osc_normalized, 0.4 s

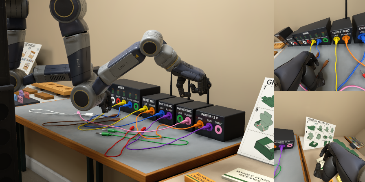R 359 -521 211, 24 5 -97, 71 -69 14, 12, tips 17 28 106, 17 66 107, 7 43 74, -10 40 66, -22 39 59. L 399 14 49, 14 -17 -97, -80 -60 -1, 12, tips 17 -28 106, 17 -66 108, 6 -44 74, -10 -40 66, -21 -39 60. Base. Camera -645 -1426 504, 63 75 -20, 77 -64 0

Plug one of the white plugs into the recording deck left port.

[0.003, 0.008, 0.003, 0.000, 0.000, 0.000, 0.74, 0.000, 0.000, 0.000, 0.000, 0.000, 0.000, 0.000, 0.000, 0.000, 0.000, 0.000, 0.000, 0.000, 0.000, 0.000, 0.000, 0.008, 0.000, 0.000, 0.000, 0.000, 0.75, 0.000, 0.000, 0.000, 0.000, 0.000, 0.000, 0.000, 0.000, 0.000, 0.000, 0.000, 0.000, 0.000, 0.000, 0.000, -0.095, 0.663, 0.002]
